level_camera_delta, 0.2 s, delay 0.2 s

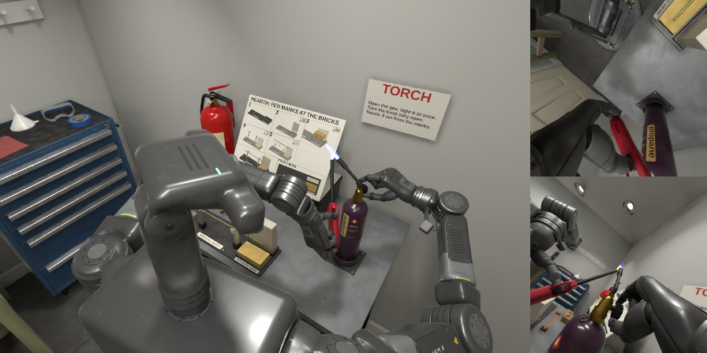R 274 581 692, -66 57 48, -47 -82 33, 13, tips 15 28 123, 15 67 125, 7 45 62, -10 43 55, -22 42 50. L 172 645 585, 76 44 47, 11 -81 57, 79, tips 15 -2 125, 23 -95 126, 6 -96 126, -10 -43 56, -22 -41 51. Base. Camera 867, -1 61 79, 100 2 0

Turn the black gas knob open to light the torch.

R500502500533500546487t505532487i507465484m500500500r500500500l501499500 L500500500500500500485t502464496i498520501m500520499r500500500l500500500 B500500500
